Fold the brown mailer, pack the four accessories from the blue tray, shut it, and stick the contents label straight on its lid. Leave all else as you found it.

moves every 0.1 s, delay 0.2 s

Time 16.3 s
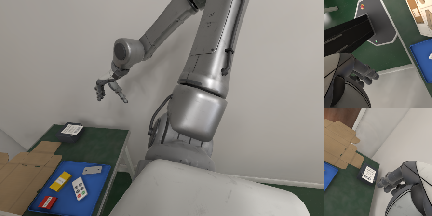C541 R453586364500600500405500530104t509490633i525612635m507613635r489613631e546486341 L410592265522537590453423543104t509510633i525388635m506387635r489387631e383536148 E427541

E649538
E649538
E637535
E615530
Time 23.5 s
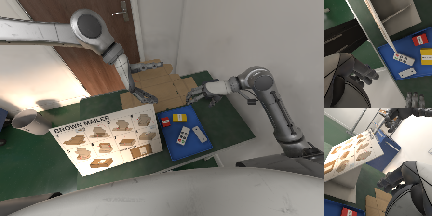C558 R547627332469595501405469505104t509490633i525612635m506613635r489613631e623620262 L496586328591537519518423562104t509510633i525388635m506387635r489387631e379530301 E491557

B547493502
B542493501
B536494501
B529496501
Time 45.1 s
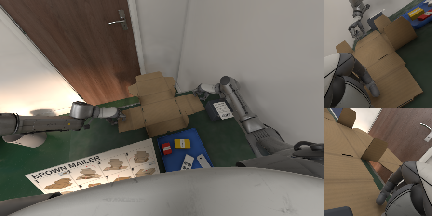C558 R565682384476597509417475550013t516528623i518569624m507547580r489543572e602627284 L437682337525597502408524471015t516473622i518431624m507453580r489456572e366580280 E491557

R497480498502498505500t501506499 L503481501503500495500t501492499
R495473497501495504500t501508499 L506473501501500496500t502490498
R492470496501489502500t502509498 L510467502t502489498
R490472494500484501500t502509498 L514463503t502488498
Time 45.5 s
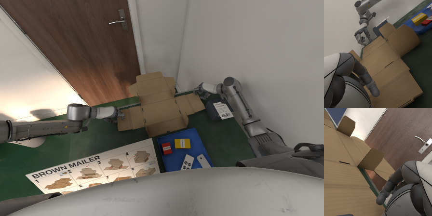C558 R564675383471594516417467545015t516527624i518569624m507547580r489543572e604628280 L437676337531595510410533472016t515474624i518431624m507453580r489456572e362582273 E491557

R489475494500482501500t502509498 L518463504t502490498
R491479494500482501500t500500499 L519465505t500501500
R492481494499481500500t499497501 L523466507t499505501
R491483494499480500500t499496501 L527469507
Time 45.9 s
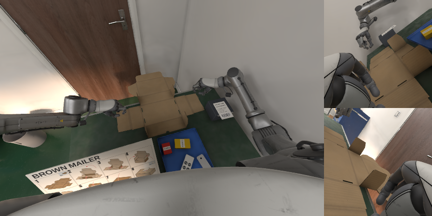C558 R560665381467594510409466525006t517536622i518569624m507547580r489543572e607623285 L443661339532594510410534472005t518463621i518431624m507453580r489456572e360573275 E491557

R491484494499481500500 L530473508500500499500
R490484494500481500500 L532477509501500497500t500501500
R489483493500481500500 L534482509502500494500
R486482492499482500500 L535486509503500491500
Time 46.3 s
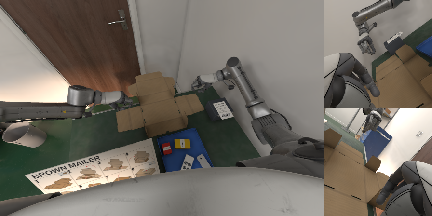C558 R556658378466594500406466499010t517532622i518569624m507547580r489543572e606617295 L455648343533594510410535472010t517468623i518431624m507453580r489456572e362565281 E491557

R477478490499487500500 L536490510504500488500
R470476489499492501500 L536495510505500487500
R465478487499496505500 L536501510505500486500
R463482487498499508500 L536505510505500486500
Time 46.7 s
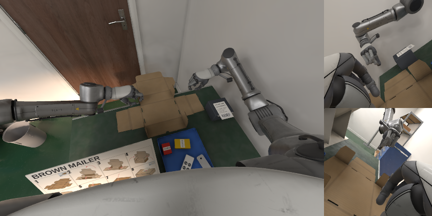C558 R547650375467594493408466479010t517532622i518569624m507547580r489543572e603613302 L472643347546588513416548474010t517468622i518431624m507453580r489456572e366573284 E491557

R462488487497500511500 L536510510504499488500
R462493487496500514500 L531510508504499490500
R461499486496500515500 L511488502503499494500
R460503486496500515500 L488465495501499499500
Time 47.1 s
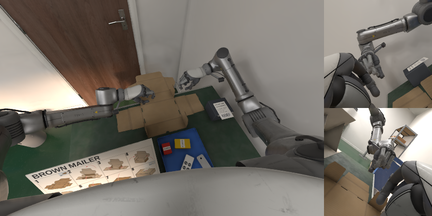C558 R531643370455589489414454478010t517532622i518569624m507547580r489543572e599617302 L488645352561577518426564478010t517468622i518431624m507453580r489456572e376593285 E491557

R460509486497500513500 L473462485498500507500
R464512487497500511500 L471472480496500513500
R478509492498500507500 L481485486497500510500
L493495495
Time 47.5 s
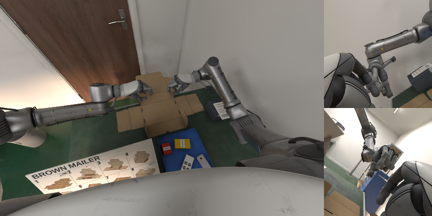C558 R513646364438577484425436481010t517532622i518569624m507547580r489543572e589624298 L482634349558579518424561477010t517468622i518431624m507453580r489456572e372587283 E491557

hold
hold
hold
hold
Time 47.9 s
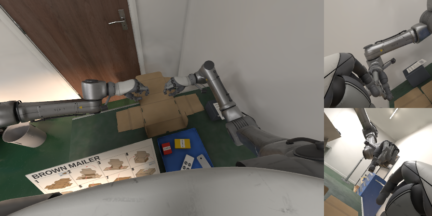C558 R510647363435574483428433482010t517532622i518569624m507547580r489543572e585626297 L479631347553583517421556476010t517468622i518431624m507453580r489456572e367577283 E491557

L501499498
L501499498
L501499498
hold
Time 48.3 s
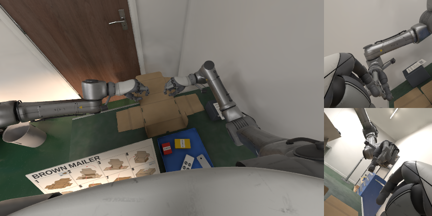C558 R510647363435574483428433482010t517532622i518569624m507547580r489543572e585626297 L479631347553583516420556476010t517468622i518431624m507453580r489456572e367577284 E491557

hold
R509477501 L500509486497500508500t501498500i500502500
R518458503501500499500 L501520473495500516500t500497499i500503499r500500499
R525460500502500493500 L503526467495500519500t501493498i501507497m500500498r500500497
R525474496503499488500t501502500i500498500 L506530466494500519500t500498500i500501500m500500501r500500499
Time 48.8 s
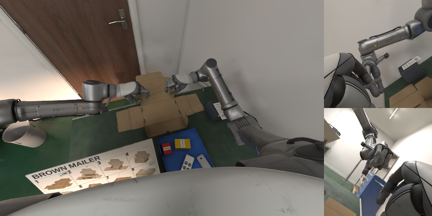C558 R512641364435575484428433482010t517532622i518569624m507547580r489543572e587626297 L479635343547587514416549474009t517467622i518432624m507453580r489456572e368575284 E491557

R517491494504498485500t501505500i500495500 L507533467494500519500t500501501m500500501r500500501
R506506495505498484500t501505500i500495500 L507533467494501519500
R495519495505499484500t501505500i501495500 L506533467494501519500
R489527494504499484500t501505500i501494500 L505531469494500518500
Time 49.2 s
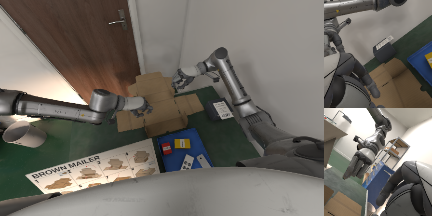C558 R521634363451586487417449478005t517535622i518566624m507547580r489543572e596620299 L480649328521598507407522471005t517465622i518433624m507453580r489456571e371565294 E491557

R487530493504499484500t501505500i501494500 L503519480496500512500
R487531493505499484500t501505500i500494500e488504503
R486531493506498484500t501505500i500495499e486505503
R487528494505498485500t500503499i500496498r500500499
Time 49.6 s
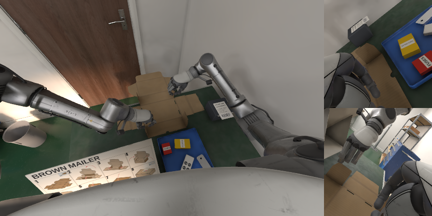C558 R517646361473596492408472474000t518541623i520560624m507547580r489543572e595620300 L481660318500600500404500471006t517465622i518433624m507453580r489456571e383561305 E491557

R492517496503499491500t501510496i502490495m500500497r500500497
Rt501512495i502488494r500500497
Rt500505498i501495497m500500496r500500497
Rt500501499i500498499m500500497r500500497
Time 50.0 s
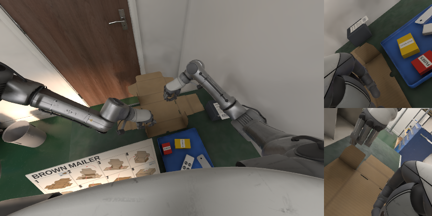C558 R514656359490599496405489471000t519545622i520556623m507547578r489544570e591621301 L481660318500600500404500471006t517465622i518433624m507453580r489456571e385560306 E491557

R499502499501501499500m500500497r500500497 L497499499t500502500i500499500
R492518497501501498500m500500497r500501497 L478497501501500497500t500503500i500497500
R486534495501501497500i501498499m500501498 L459496504502500494500
R482541493501501496500 L449499508502501493500
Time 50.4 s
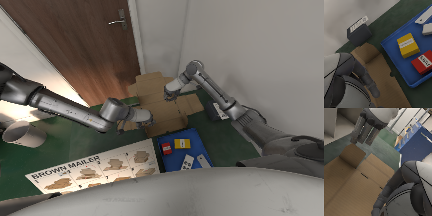C558 R513658359491600497405490472000t519544622i520556624m507547574r489544566e590621301 L479659318501600500404501471007t517466622i518432624m507453580r489456571e384560306 E491557

R484541493502501495500 L448504512502501493500i499500500
R491536496r500500501 L452510516502500493500
R497529498m500500501 L455514518502500493500
R501519499 L456515519502500494500
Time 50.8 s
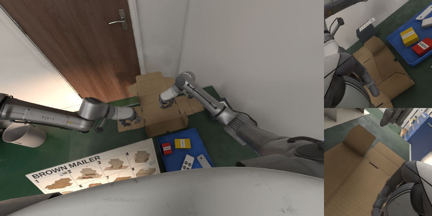C558 R508675357497600498404496472000t519544622i520556624m507548573r489545565e585626299 L459660323511599503405511472010t517468622i518430624m507453580r489456571e368560290 E491557

R501511499i500498499 L457515520502500494500
R500508499 L460520520501500494500
R501509499i500499500 L465525519500500496500
R502509499t502507498i501495498 L479530514495500499500
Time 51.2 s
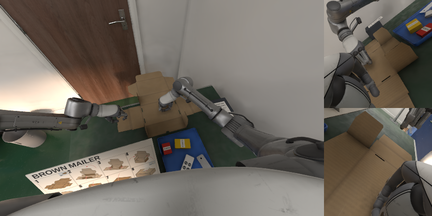C558 R507683358497600499404496472000t519543622i520556622m507548574r489545565e582627298 L440667332520598506406521473010t517468622i518430624m507453580r489456571e361565279 E491557

Rt502512496i501490495m500500498r500500499 L494531509490500502500
Rt503513496i502489495m500500497r500501497 L501525505492500502500
Rm500500497 L503516501497500502500
Rm500500497r500501497
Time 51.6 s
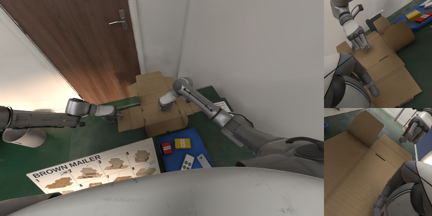C558 R507683358497600499404497472000t519544620i520555621m507548572r489545565e582627298 L433680338522597497406520472010t517468622i518430624m507453580r489456571e366573284 E491557

Rt501513496m500501497 L501501499
Rt500499502i500501503m500499510r500498509 L501501500500500500500
Rt500501502i500500503
hold
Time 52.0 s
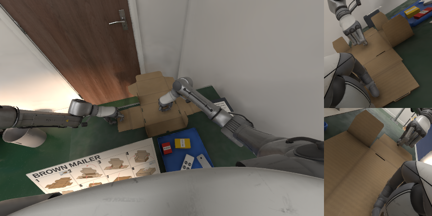C558 R507683358497600499404497473000t519544620i520555621m507548569r489546562e582627298 L433682337521598495406519471010t517468622i518430624m507453580r489456571e368575286 E491557

L502500500
L505500503
L508499505t500501501
L508499505
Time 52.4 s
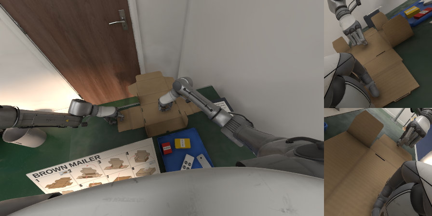C558 R507683358497600499404497472000t519544621i520555622m507547580r489544571e581627299 L433682338521598495406519471010t517468622i518430624m507453580r489456571e368575286 E491557

L506499503
L504497502501500499500
L502495501501500498500t500497500
Rt500501500i500500501 L501494501t501496499
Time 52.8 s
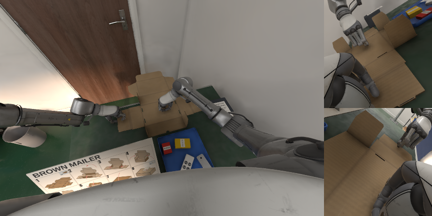C558 R507683359497600499404497472000t519544621i520555622m507547580r489544571e581627299 L435682339521598495406519471013t516471623i518430624m507453580r489456571e369575288 E491557

Rt500506498i500495498m500500497r500500497 L501494500t501495499
Rt501510496i502491495 L501495500t501494499
Rt501511497i502490496m500500496r500500497 Lt501494499
Rt501511497m500500497r500500497 Lt501494498
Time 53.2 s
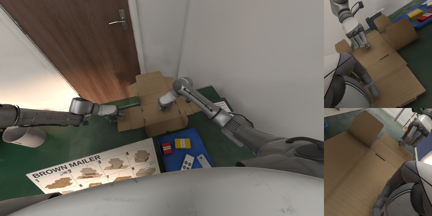C558 R507683358497600499404497472000t519544620i520555621m507547578r489544569e582627298 L435680339523597496406521471013t516471623i518430624m507453580r489456571e368575286 E491557

Rt500510497i496494497m500500497r500500497
Rt500510497i495495498m500500497r500500497 Lt501494498
Rt500511497i497493497m500500497r500501497 L503496500500500499500t501494498
Rt500511497i501491496m500500497r500501497 L502495500500500498500
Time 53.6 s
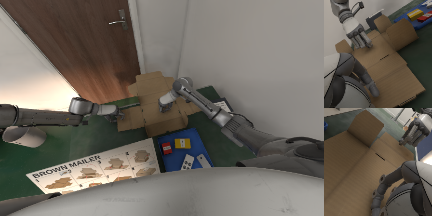C558 R507683358497600499404497472000t519544620i522554621m507547574r489544565e582627298 L435680339523597496406521471012t516470623i518430624m507453580r489456571e368574286 E491557

Rt501511497m500500497r500501497 L496499498500500499500t501494498
Rt501511497m500500497 L491504497500501501500
Rt501511497m500501498r500501498 L494508498t500498500
Rt501511497m500501498r500502499 L500509500500500501500t499503501
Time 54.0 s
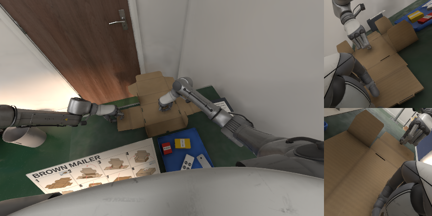C558 R507683358497600499404497472000t519544620i520554621m507547570r489545562e582627298 L433680338524597496407522471007t517465621i518430624m507453580r489456571e367574285 E491557

Rt501511497m500501499 Lt499504501
Rt501511497 L502501500
Rt501511497
Rt501511497
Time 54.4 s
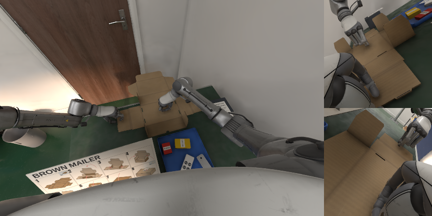C558 R507683358497600499404497472000t519544620i520554621m507548568r489547560e581627298 L433682338523597496406521472009t517467622i518430624m507453580r489456571e368576285 E491557

Rt501511497 Lt500502501
Rt501511497
Rt501511497
Rt501511497 L501500501
Rt501511497
Rt501511497
Rt501511497 Lt500502501
Rt501511497
Rt501511497 L503500501
Rt501511497 L508500502500500498500
Rt501511497 L510500502504500498500
Rt501511497 L508500501509500500500
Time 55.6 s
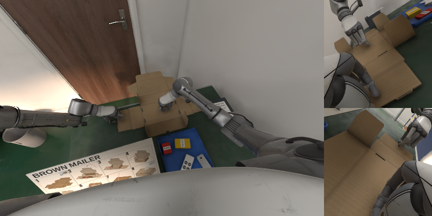C558 R507683358497600499404497472000t519544620i520554621m507548568r489547560e581627298 L433682339523597496406521472010t517468622i518430624m507453580r489456571e368576286 E491557

Rt501511497 L505499499510500500500
Rt501511497 L503498500507500497500
Rt501511497 L502495500503500495500t501497500
Rt501511497 L501492500502500494500t501496500
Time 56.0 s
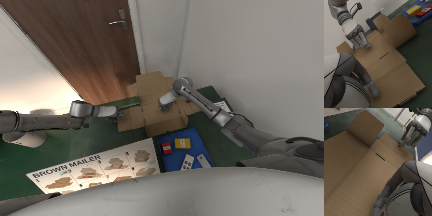C558 R507683359497600499404497472000t519544620i520554621m507548568r489547560e582627299 L435682339523597505407524473014t516472623i518430624m507453580r489456571e366579282 E491557

Rt501511497 L501492500502500495500t501495499
Rt501511497 L502495500501500497500t501494499
Rt501511497 Lt501494498
Rt501511497 Lt501494498
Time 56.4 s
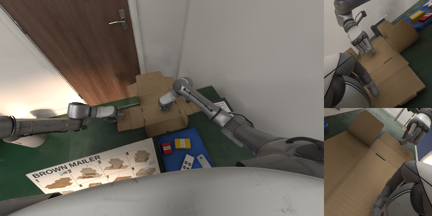C558 R507683358497600499404497472000t519544620i520554621m507548568r489547560e582627298 L435679339530595509409531474013t516471623i518430624m507453580r489456571e365581278 E491557

Rt501511497 Lt501493498
Rt501511497 L504493500
Rt501511497 L505481501501500498500t501493499
Rt501511497 L509471502
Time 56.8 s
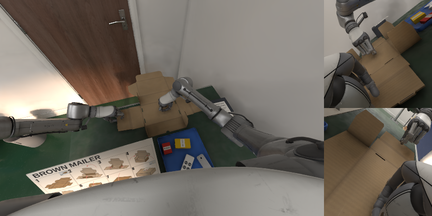C558 R507683358497600499404497472000t519544620i520554621m507548568r489547560e582627298 L435679339531595509409532474012t516470622i518430624m507453580r489456571e365581277 E491557

Rt501511497 L513465503
Rt501511497 L517463504t501494499
Rt501511497 L521463505500501499500
Rt501511497 L524465506
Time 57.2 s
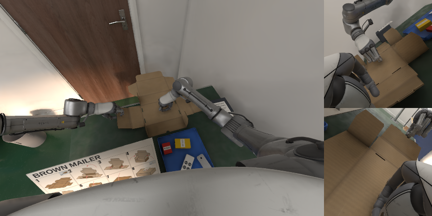C558 R507683358497600499404497472000t519544620i520554621m507548568r489547560e582627298 L438668340532594510409534474010t517468622i518430624m507453580r489456571e362574277 E491557

Rt501511497 L528468507t501497499
Rt501511497 L531471508
Rt501511497 L533475509500500498500t500500499
Rt501511497 L535480509501500496500
